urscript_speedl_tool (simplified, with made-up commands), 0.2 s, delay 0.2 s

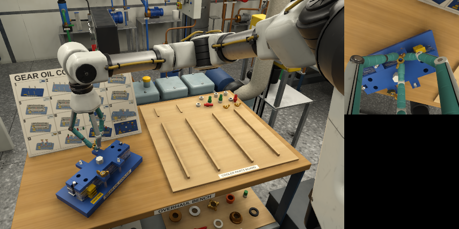R -247 529 601, 0 100 0, 99 0 12, 11, tips 0 -13 199, 8 5 199, -12 6 199. Base. Camera 1483, 0 56 83, 100 -1 0

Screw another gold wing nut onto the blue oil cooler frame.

speedl(in_tool([0.000, 0.002, 0.019, 0.00, 0.00, 0.00]), a=5)
rq_move(255)
set_thumb([0.000, 0.000, 0.000])
set_index([0.000, 0.000, 0.000])
set_middle([0.000, 0.000, 0.000])
set_base([0.000, 0.000, 0.00])
